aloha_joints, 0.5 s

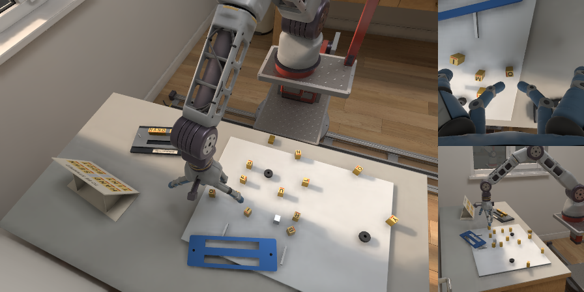R joints 9 44 87 -1 50 73, 914 -103 78, -1 -1 -100, 15 -99 1, 126, tips 18 -98 131, 18 104 128, -18 19 147, -18 -20 147. Torso joints 386. Camera 1184 108 758, -50 -29 -82, -39 92 -8
[0.160, 0.765, 1.517, -0.012, 0.867, 1.268, 1.00, 0.018, -0.098, 0.131, 0.018, 0.104, 0.128, -0.018, 0.019, 0.147, -0.018, -0.020, 0.147, 0.386]

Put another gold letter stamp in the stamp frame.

[0.147, 0.803, 1.500, -0.005, 0.850, 1.210, 1.00, 0.018, -0.098, 0.131, 0.018, 0.104, 0.129, -0.018, 0.019, 0.147, -0.018, -0.019, 0.147, 0.386]
